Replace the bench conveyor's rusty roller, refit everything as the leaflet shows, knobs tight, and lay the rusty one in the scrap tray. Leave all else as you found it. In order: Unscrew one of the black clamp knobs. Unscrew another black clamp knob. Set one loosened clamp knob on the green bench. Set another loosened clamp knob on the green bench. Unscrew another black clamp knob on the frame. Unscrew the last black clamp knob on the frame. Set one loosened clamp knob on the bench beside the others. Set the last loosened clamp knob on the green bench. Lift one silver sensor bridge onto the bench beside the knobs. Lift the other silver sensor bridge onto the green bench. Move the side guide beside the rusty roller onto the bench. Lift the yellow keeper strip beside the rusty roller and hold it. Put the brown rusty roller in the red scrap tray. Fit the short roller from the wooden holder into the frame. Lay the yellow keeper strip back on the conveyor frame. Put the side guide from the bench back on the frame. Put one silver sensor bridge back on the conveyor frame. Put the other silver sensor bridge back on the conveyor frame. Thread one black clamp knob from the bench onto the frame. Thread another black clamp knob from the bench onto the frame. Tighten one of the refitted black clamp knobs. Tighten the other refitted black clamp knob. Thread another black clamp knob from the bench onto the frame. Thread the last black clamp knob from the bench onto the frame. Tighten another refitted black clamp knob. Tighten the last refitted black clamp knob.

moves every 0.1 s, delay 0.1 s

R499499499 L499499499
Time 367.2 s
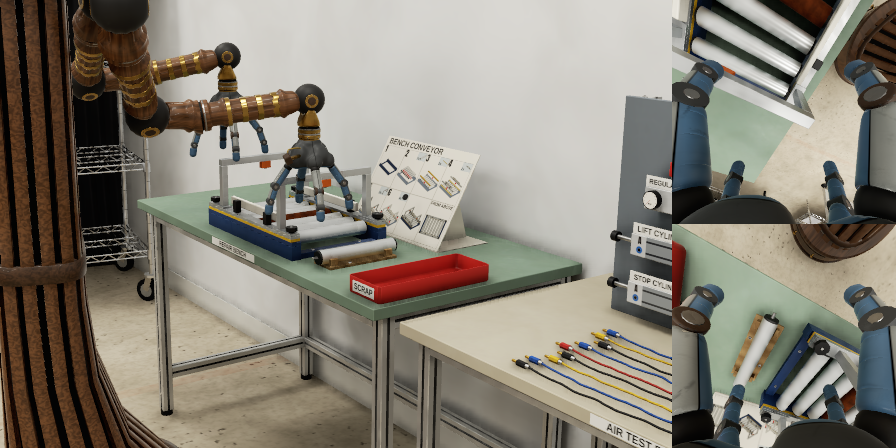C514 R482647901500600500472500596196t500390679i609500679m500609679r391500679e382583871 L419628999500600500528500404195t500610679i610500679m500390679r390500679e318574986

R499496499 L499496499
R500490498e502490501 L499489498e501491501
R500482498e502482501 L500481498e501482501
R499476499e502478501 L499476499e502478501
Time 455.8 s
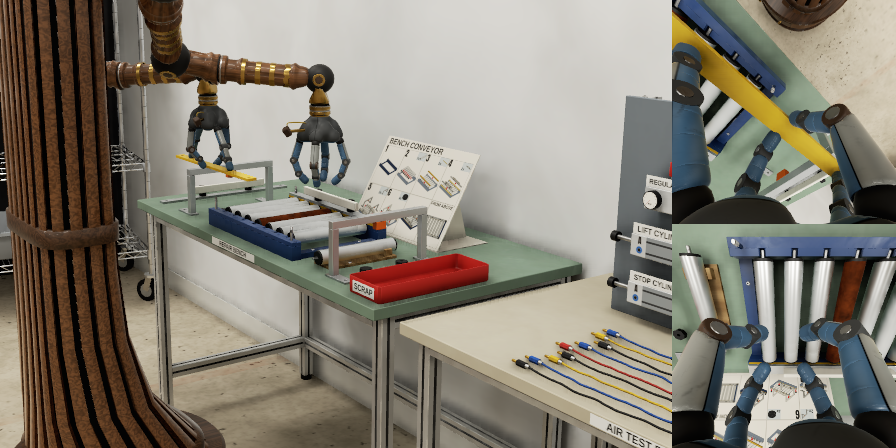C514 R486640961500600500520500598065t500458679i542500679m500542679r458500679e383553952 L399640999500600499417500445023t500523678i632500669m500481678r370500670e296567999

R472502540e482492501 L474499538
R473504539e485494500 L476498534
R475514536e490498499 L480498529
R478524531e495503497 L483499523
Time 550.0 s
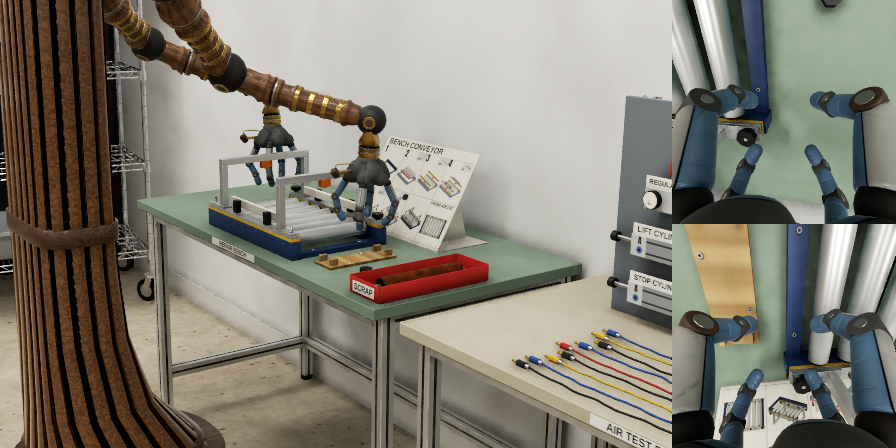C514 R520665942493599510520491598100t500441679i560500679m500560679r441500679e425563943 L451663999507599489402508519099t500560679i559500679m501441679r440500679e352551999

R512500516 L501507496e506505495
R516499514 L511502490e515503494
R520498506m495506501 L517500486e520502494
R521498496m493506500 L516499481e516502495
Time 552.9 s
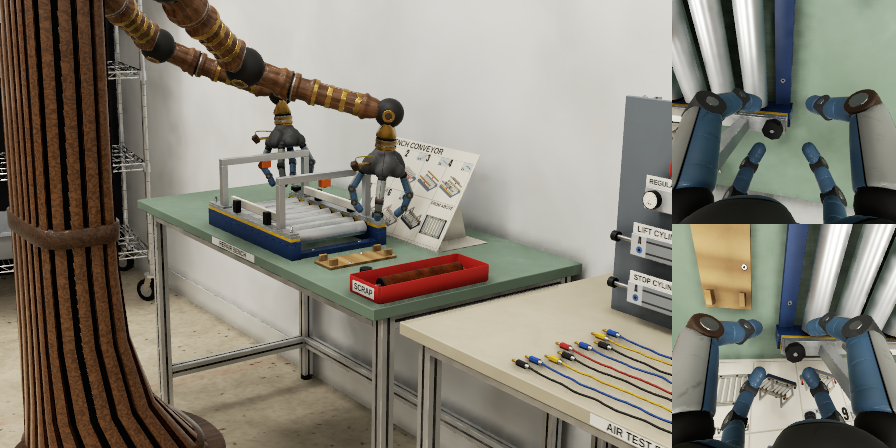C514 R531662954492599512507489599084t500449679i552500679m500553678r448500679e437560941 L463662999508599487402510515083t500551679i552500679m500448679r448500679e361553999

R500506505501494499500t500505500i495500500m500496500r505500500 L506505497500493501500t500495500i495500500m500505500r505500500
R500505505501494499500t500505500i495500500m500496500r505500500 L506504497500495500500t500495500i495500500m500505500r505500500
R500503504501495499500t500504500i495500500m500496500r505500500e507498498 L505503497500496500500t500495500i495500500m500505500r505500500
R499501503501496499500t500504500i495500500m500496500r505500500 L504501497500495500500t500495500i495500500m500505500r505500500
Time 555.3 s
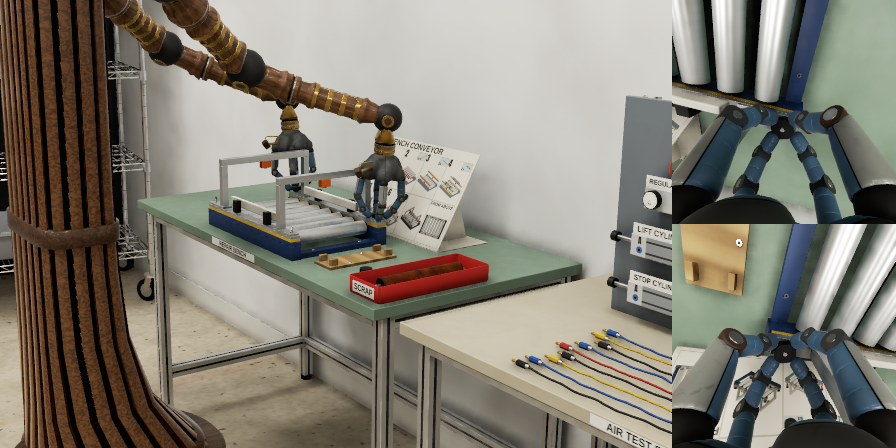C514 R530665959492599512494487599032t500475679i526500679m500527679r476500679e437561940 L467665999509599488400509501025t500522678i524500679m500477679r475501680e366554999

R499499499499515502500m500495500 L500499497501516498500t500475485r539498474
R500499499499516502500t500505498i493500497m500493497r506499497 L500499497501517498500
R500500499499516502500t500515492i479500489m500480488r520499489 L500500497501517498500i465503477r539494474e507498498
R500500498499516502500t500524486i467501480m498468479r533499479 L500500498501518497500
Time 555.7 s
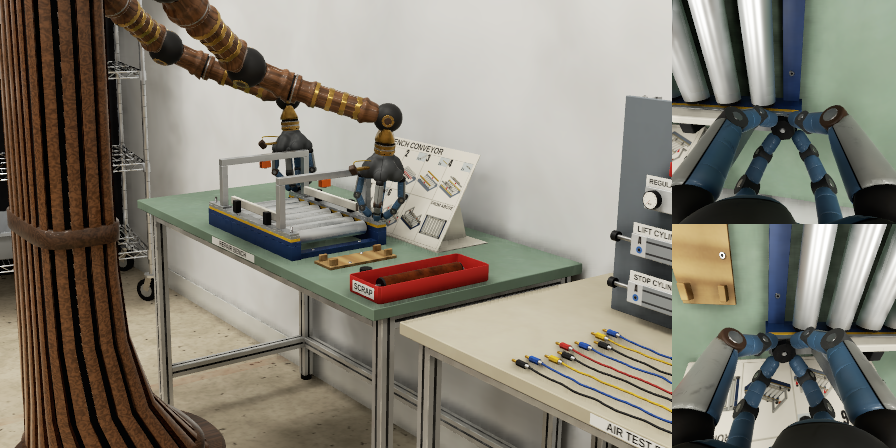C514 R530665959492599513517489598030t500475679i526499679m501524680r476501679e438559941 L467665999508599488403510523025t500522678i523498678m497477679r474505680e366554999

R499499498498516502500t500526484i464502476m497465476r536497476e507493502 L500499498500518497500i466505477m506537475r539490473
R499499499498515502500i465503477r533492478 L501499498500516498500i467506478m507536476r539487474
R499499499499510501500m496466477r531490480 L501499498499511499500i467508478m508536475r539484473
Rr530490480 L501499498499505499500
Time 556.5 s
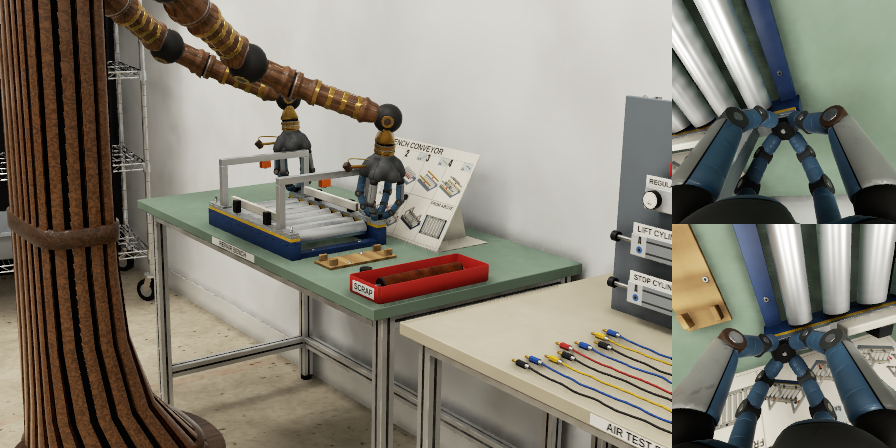C514 R530665959492599513542492590026t500477678i524499678m501522678r480505677e439557942 L467665999507599489413512548025t500522678i522498678m497477679r477500679e367552999

Lt499481489i474504485m504528483r528497483
Lt500493497i491502496m502510495r510498495
Ri465504477m496467478r530487480 Lt500501500i501500500m500499500r499500500
Lt500501500i501500500m500499500
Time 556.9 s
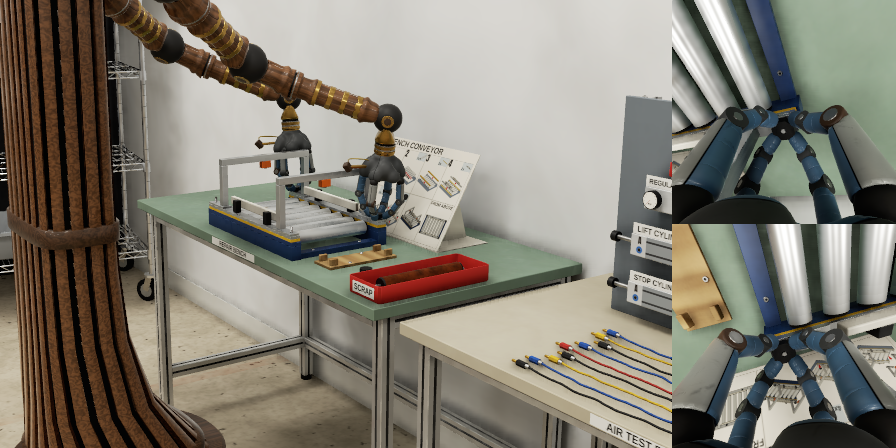C514 R530665959492599513542492590026t500477678i524499678m501522678r480504677e439557942 L467665999507599488413512548026t500522678i523498678m497476679r476500679e367552999

Lt500502500i501500500m500498500r498499500
Ri465504476r531487479 Lt500502500i502500500m501498500r498499500
Lt500505499i506501499m501494499r495498499
Lt500512499i512501499m502490499r488499499
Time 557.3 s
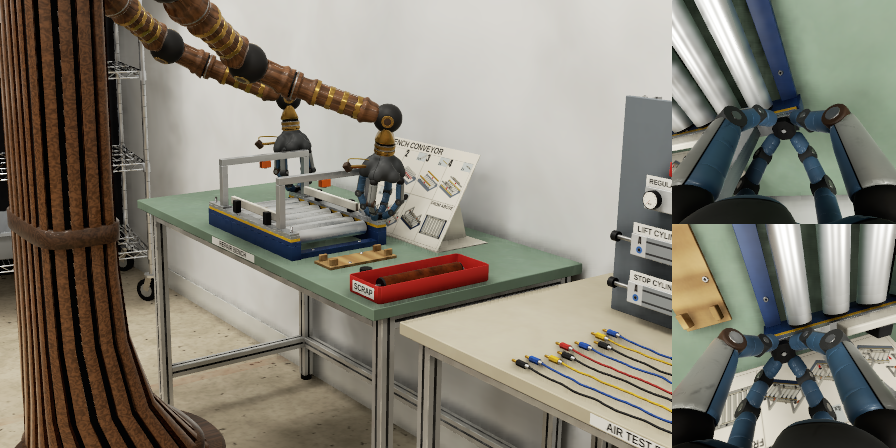C514 R530665959492599513542491590026t500477678i524500678m500522678r479503677e438557942 L467665999508599488414513549032t500525679i525498679m496474679r474501679e367553999

L499499499500499500500t500515500i512501501m502489500
L499499499499493501500t500509500i508501501m502492500
Rt501526484r531487479 L499499499499488501500t500502501
Rt501526484m499468479 L499498499499485501500m501499500e505500499
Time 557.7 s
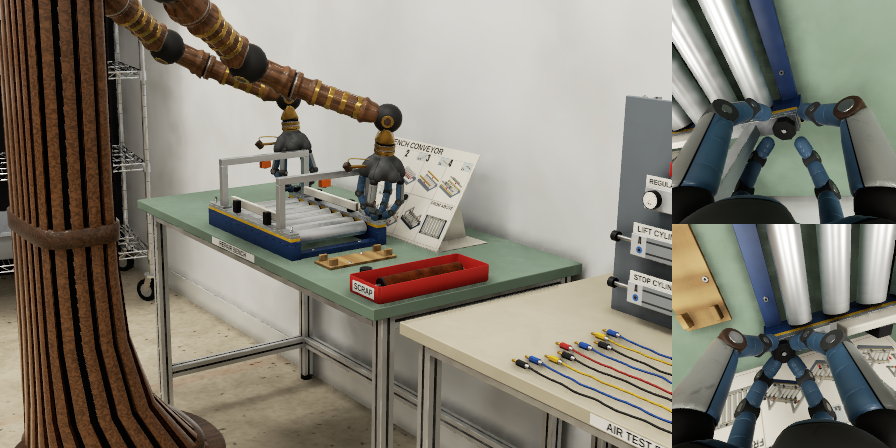C514 R530665959492599513542491590025t500477678i524501678m499522678r479502677e438557942 L467665999508599487411513544056t500539678i536499679m499464679r463500678e367553999

L499498499499485502500
hold
L500499498500498500500
Rt501526484m499469479r531486480
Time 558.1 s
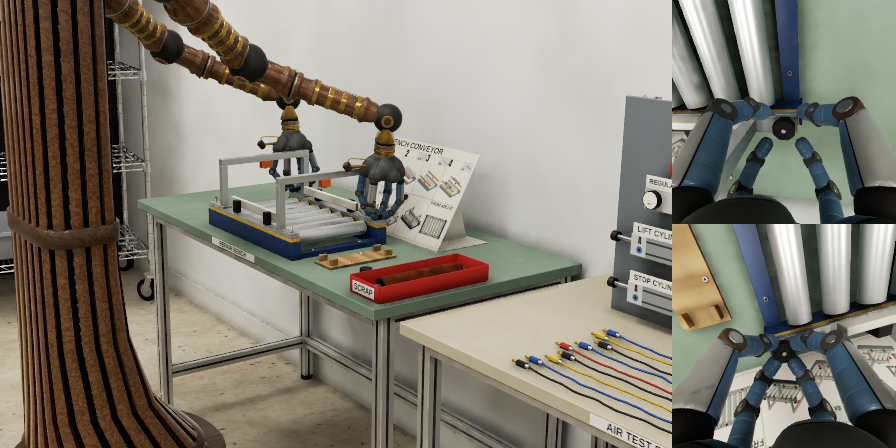C514 R530665959492599513542491590025t500477678i524501678m499522678r479502677e438557942 L467665999508599487404511527056t500538679i537499679m499462679r462500678e367553999

hold
L499499498500499500500t500497500i497501500m500502500r502500500
L499499498500493501500t500494500i495501500m500504500r504500500
L500498499499486502500m500505500
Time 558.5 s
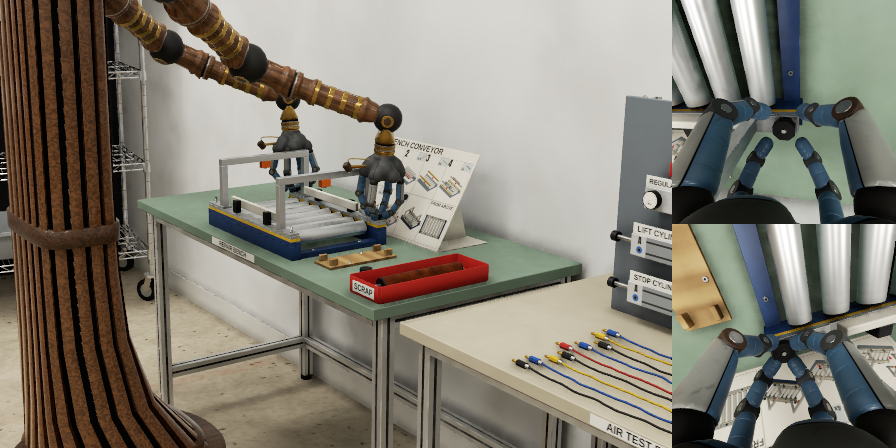C514 R530665959492599513542491590025t500477678i524501678m499522678r479502677e438557943 L467665999508599488403511522051t500535679i535500679m500464679r463500678e366553999

L500498498499484502500t500494500i495500500m500505500r504500500
Rt501527483m500470480 L499499498499485502500t500494500i495500500m500505500r504500500
L499499498499491502500t500494500i495500500m500505500r504500500
L500499498500497501500t500494500i495500500m500505500r504500500
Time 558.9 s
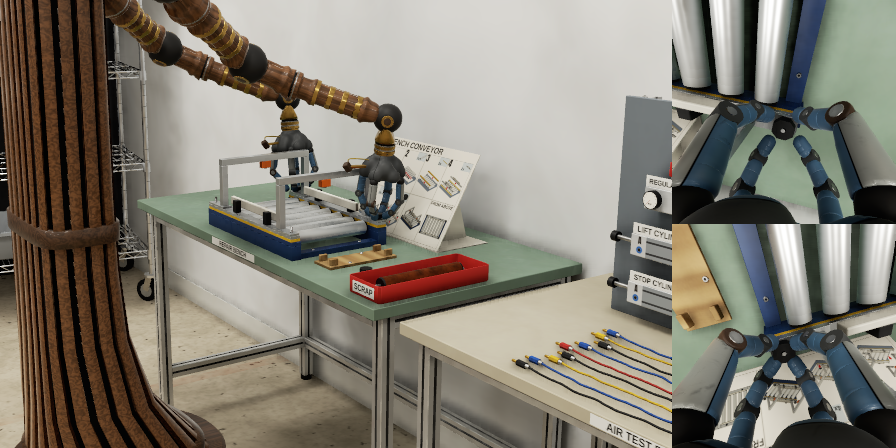C514 R530665959492599513542491590025t500477678i524501678m499522678r479502677e438557942 L467665999509599487400509502040t500528679i530500679m499469679r467500679e365554999

Rt501526483i464502475r530485479 Lt500494500i495500500m500505500r504500500
Lt500494500i495500500m500505500r504500500
Lt500500499i495500500m500505500r504500500
Rt501525484m500470481r530485480 Li494500500m501500500r504500500
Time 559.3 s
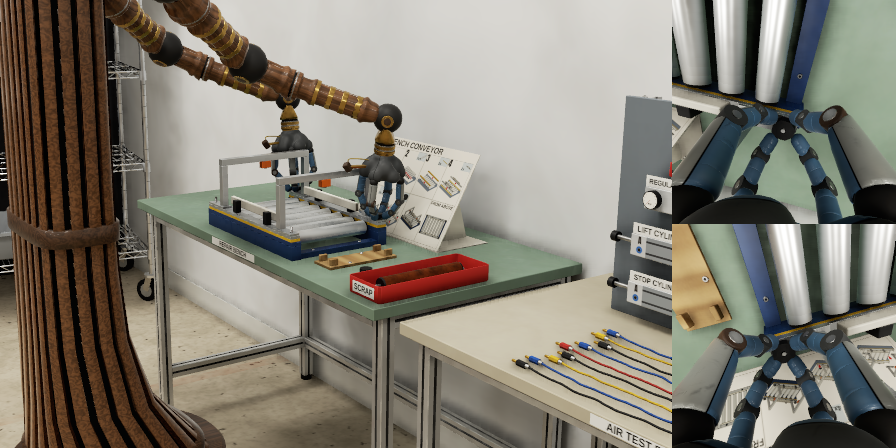C514 R530665959492599513542491590025t500477678i524501678m499522678r479502677e438557942 L467665999508599487400509501030t500524680i525500680m499474680r472500679e366555999

Li499500499r505500500
Lt500491497i491499496m500509496r507500497
Lt500482492i478499487m500523488r521500489
Lt500474486i465499477m500535479r533500479
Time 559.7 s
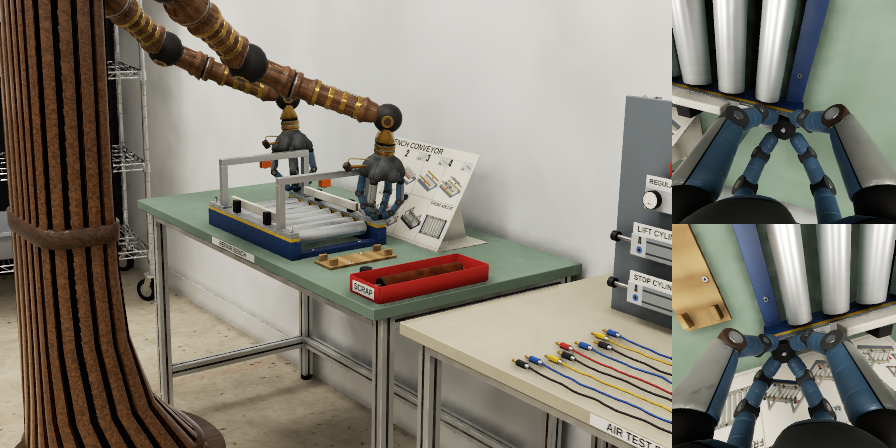C514 R530665959492599513542491590025t500477678i524501678m499522678r479502677e438557942 L467665999509599487400509501029t500523679i524500680m500475679r473500679e366554999

L500500498501501500500t500474484i463500474m500537476r536501475
Rt501526484m501471482r530484481 L500499498501507499500m499536476
L500499498501513499500i463499475
L500499498501516498500e509497499
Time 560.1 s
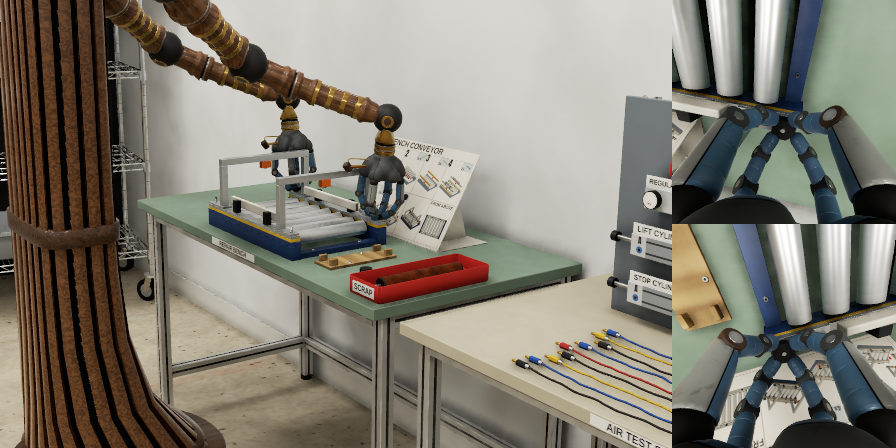C514 R530665959492599513542491590025t500477678i524501678m499522678r479502677e438557942 L467665999508599488401509511026t500521678i522499679m499476678r473502679e366554999

L500499498501517498500t500475485i465501476m502535477r536498476
L501499499502517498500i467503477m505535477r538496476
L501500501502517497500t500474484i467503477m506536476r538496476
L501500502501518497500
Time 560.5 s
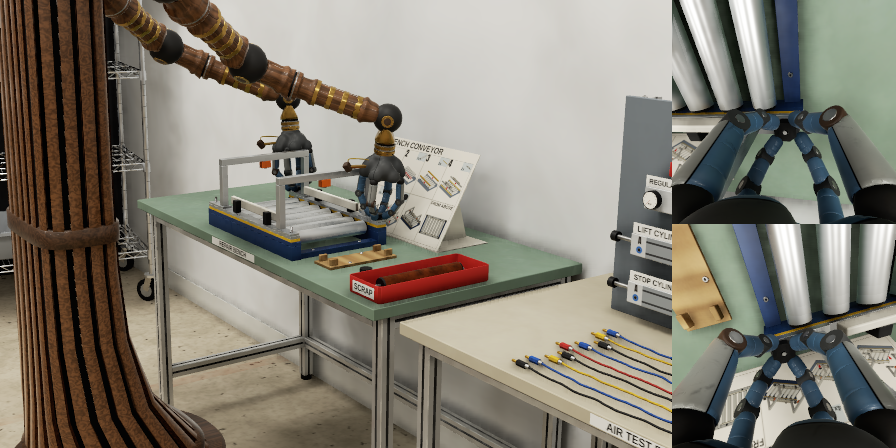C514 R530665959492599513542491590025t500477678i524501678m499522678r479502677e439557942 L467665999508599488406511531026t500522679i520496678m493477678r472505679e366553999

Rt501526484i463501474m501472482r529484481 L501499500501517497500i466505476m506535477r535494478
L501499500500511498500
Li467509476m510535477r534490478
hold
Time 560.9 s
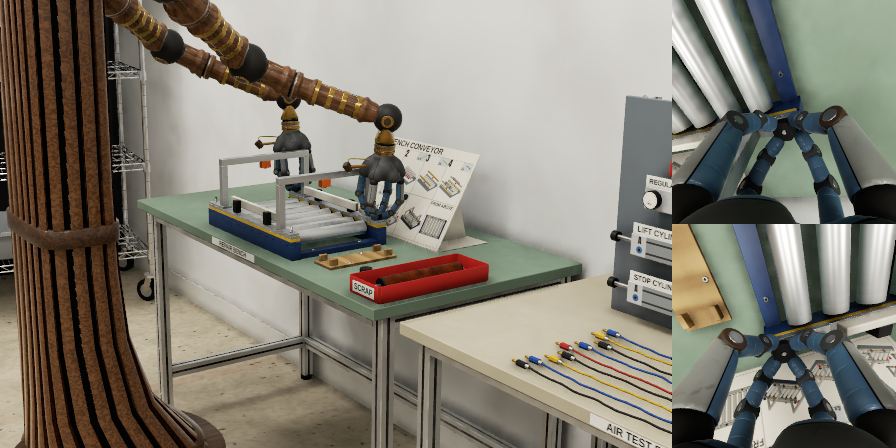C514 R530665959492599513542491590025t500477678i524501678m499522678r479502677e439557942 L467665999507599488413512548024t500521679i519493677m490477678r473509678e367553999

Li467510476m512534477r534488478
Rt501520489i471501482m501478488r524491486 L501499500t500480489i474508483m505527484r527495485
Rt500507497i489500495m500492497r508496497 Lt500493497i491503496m503510496r510497496
Rt500499500i501500500m500501500r499500500 Lt500501500i501500500m500499500r500501500
Rt500499500 Lt500501500i501500500r498501500
Rt500498499i501500499m500501499r498499499 Lt500502500i502500500m501498500r497501500
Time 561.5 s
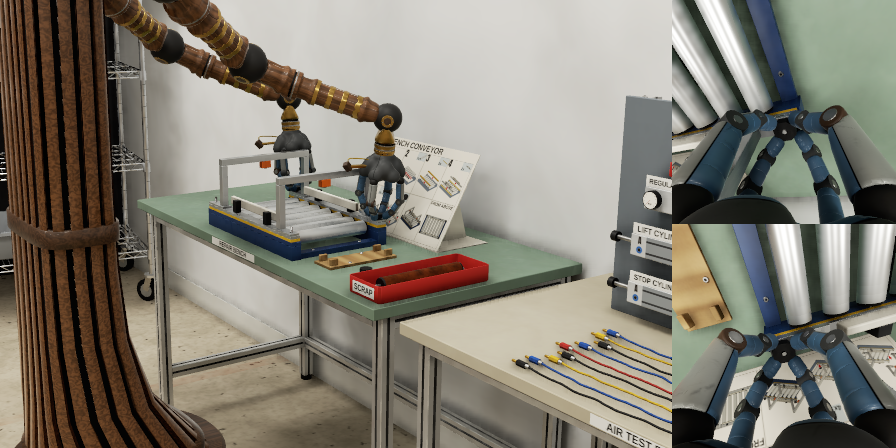C514 R530665959492599513542492590030t500475679i526501679m499524679r478503677e439557942 L467665999507599488414512549027t500523679i521493678m490476678r473508679e367553999

Rt500498499i501500499m500501499r498499500 L501499500500500499500t500502500i502500500m501498500r496500500
R500499499499499500500t500494499i505500499m500506499r494498500 L500499500500499499500t500507500i507501500m502494500r494498500
R500496498500492499500t500489501i513500500m500514500r485498501 L500497500500494500500t500514499i514504500m505489500r490495500
R501493497501486498500t500485501i516499500m501519500r481498501 L499494501499487501500t500520499i518505501m507484501r485494501e503497500
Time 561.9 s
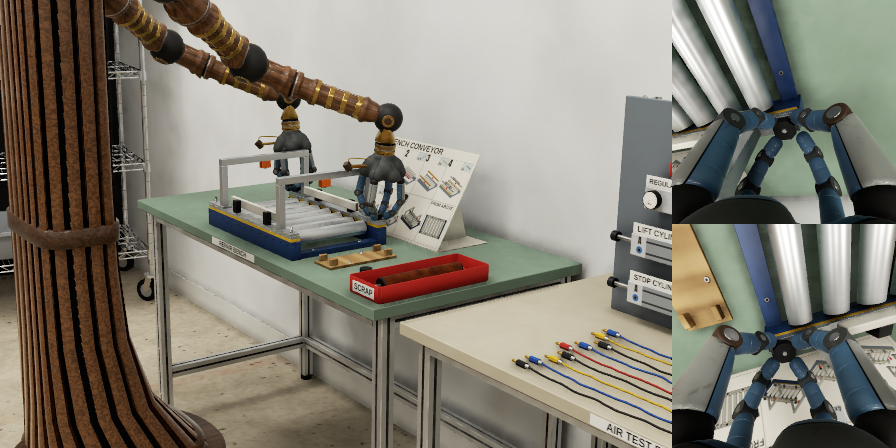C514 R531665959492599512540492591037t500471678i528501678m499527678r474502677e439557942 L467665999508599488413513547035t500528679i525493678m491473678r468508678e367553999

R503489493502484498500t500486501i515499501m501517501r483499502 L497490502499485502500t500517500i518505501m507483501r484495501
R504486486502486498500m501510501 L494488504499486502500t500509501r490496501
R503487473501491498500m500504501 L486487507499490501500i507502500r497498499
R500489460500496499500e502503498 L476485509499493500500m501498500r501499499
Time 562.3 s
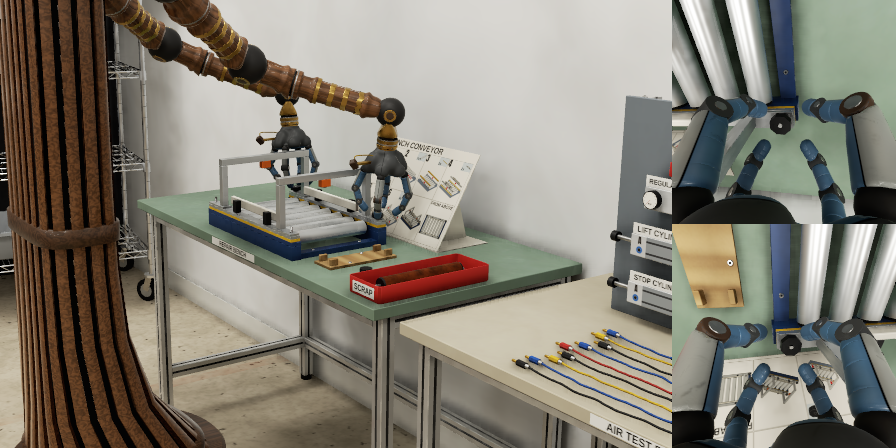C514 R532659953492599513518489598071t500455679i545500679m500545679r455500679e437558942 L465661999508599488404511526072t500547679i545499679m499455679r452501679e362551999

R496493452t500499500i501500500e501504497 L465489503500496501500t500499500
R492496449e499508495 L457496495r501499500
R490499447499501501500e499511493 L455498492e460500507
R490500447e500511492 L454498492500499501500e460499506
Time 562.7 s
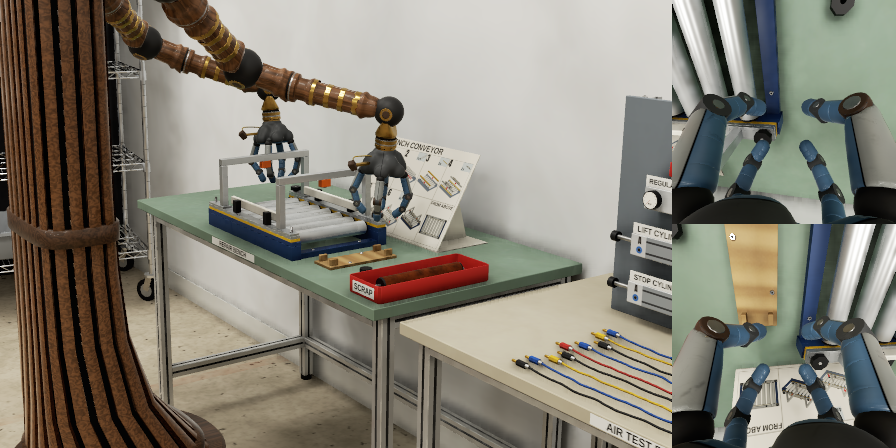C514 R529657931493599512517489598072t500454679i546500679m500546679r455500679e435561941 L447658999508599489403511522072t500546679i546500679m500454679r454500679e343550999

R490500447499501500500e501511491 L455498493e461499503
R490499447499501500500e502511490 L455499493500499501500e462499501
R491499447499501500500e504511489 L455499492e462498500
R490500447499501500500e506511488 L455500492500499501500e463498498
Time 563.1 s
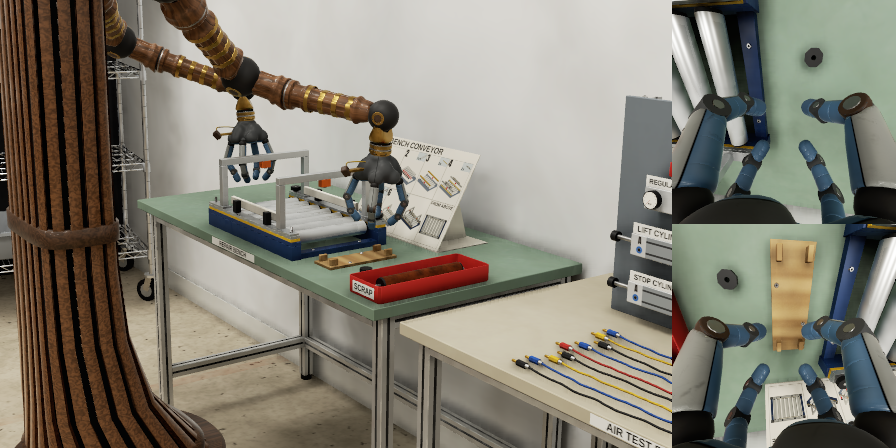C514 R525657907493599512519490598072t500454679i546500679m500546679r455500679e435566937 L426657999508599490403510520072t500546679i546500679m500454679r454500679e323549999

R490500447e507512487 L456503492
R491502449499501501500e508512486 L460509493
R493515459e507513484 L473519495
R495527472499501500500e504514484 L486527497500500501500
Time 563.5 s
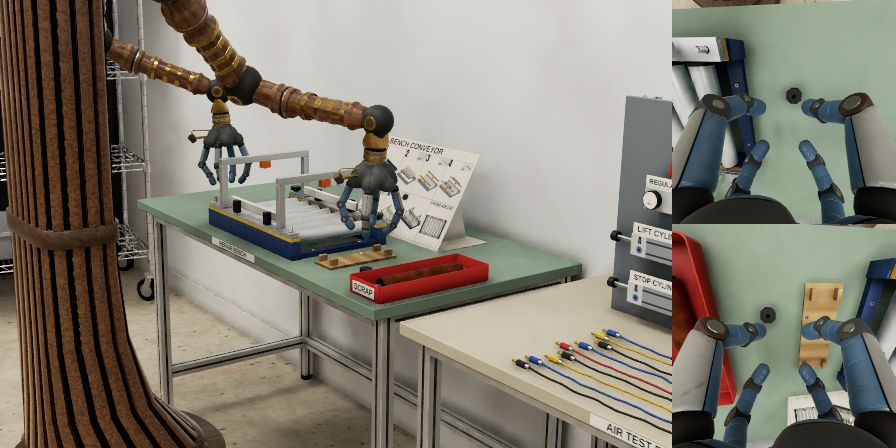C514 R521658888493599511520491598072t500454679i546500679m500546679r455500679e437571932 L411661999508599490402510520072t500546679i546500679m500454679r454500679e310549999

R497531485e501512487 L495527498
R499529495e501509490 L499523499
R500522499e501506493 L500517499
R499514499 L499511498
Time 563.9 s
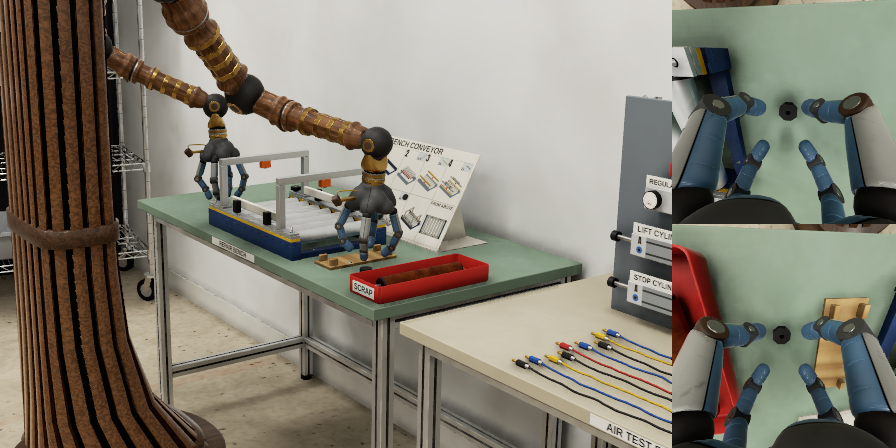C514 R520672882493599510520491598072t500454679i546500679m500546679r455500679e438576926 L409672999507599489402509520072t500546679i546500679m500454679r454500679e310554999

R499507499 L499504499
hold
L500499499
hold
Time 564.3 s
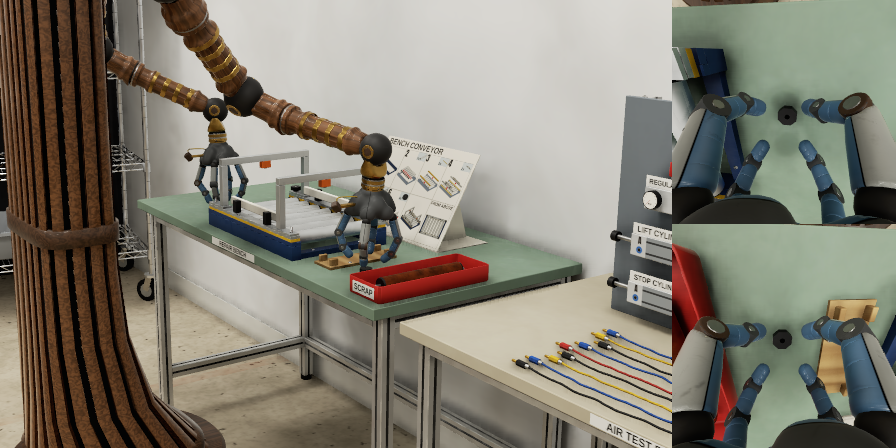C514 R520674883493599510520492598072t500454679i546500679m500546679r455500679e437577925 L408675999507599490402509520072t500546679i546500679m500454679r454500679e311556999

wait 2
R500500498
L500499499
R500500499
hold
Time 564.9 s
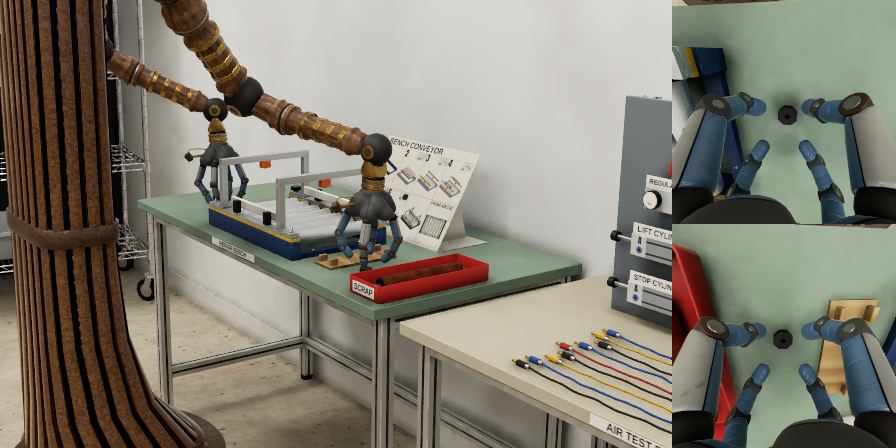C514 R520675883493599510520492598072t500454679i546500679m500546679r455500679e437577925 L409675999507599490402509520072t500546679i546500679m500454679r454500679e311556999

R500500499
hold
R500503499t500505500i495500500m500494500r506500500 L500502498t500494500i496500500m500505500r504500500
R499510499 L499509498
R498513499t500505500r506500500 L498512498t500494500i496500500m500505500r504500500
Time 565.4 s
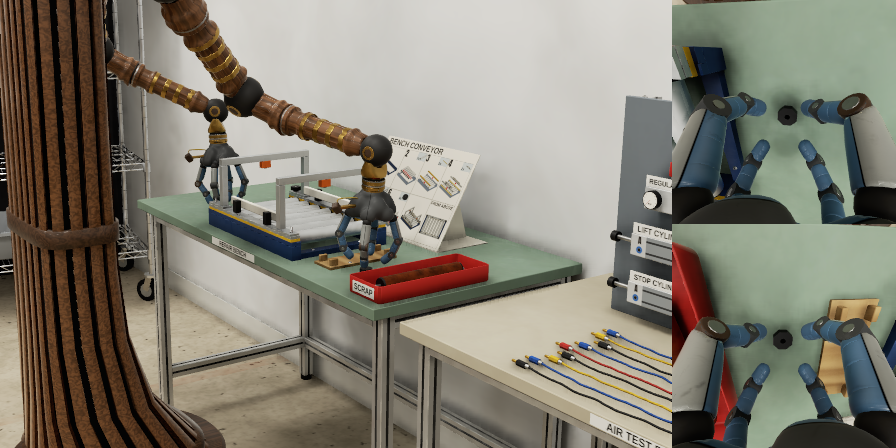C514 R520676883493599510520492598067t500457679i544500679m500543679r457500679e438577925 L409676999507599490402509520067t500543679i544500679m500456679r456500679e312556999

R499513499t500505500i495500500m500494500r506500500 L498511498t500494500i495500500m500505500r504500500
R499511499501500500500t500505500i495500500m500494500r506500500 L499510499t500494500m500505500r504500500
R499509499t500505500i495500500m500494500r506500500 L499509499t500494500i495500500m500505500r504500500
R500508499t500505500i495500500m500494500r506500500 L499507499t500494500i495500500m500505500r504500500
